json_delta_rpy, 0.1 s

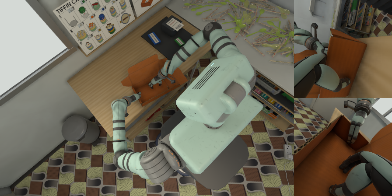R 428 -76 775, 0 0 -100, 43 90 1, 41, tips 13 11 105, 18 65 106, 4 65 106. L 463 75 783, 43 -29 -86, 30 94 -17, 5, tips 12 -34 103, 17 -51 104, 4 -52 104. Base. Camera 67 208 1764, 32 -17 -93, -66 -75 -9

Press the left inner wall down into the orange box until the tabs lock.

{"right": {"grip": 0.28, "thumb": {"thumb_x": 0.0, "thumb_y": 1.0, "thumb_z": -0.4}, "index": {"index_x": 0.3, "index_y": -0.9, "index_z": -0.6}}, "left": {"position": {"x": -0.3, "y": 0.5, "z": 1.0}, "rotation": {"roll": 0.1, "pitch": 0.1, "yaw": 0.1}, "grip": 0.00}}
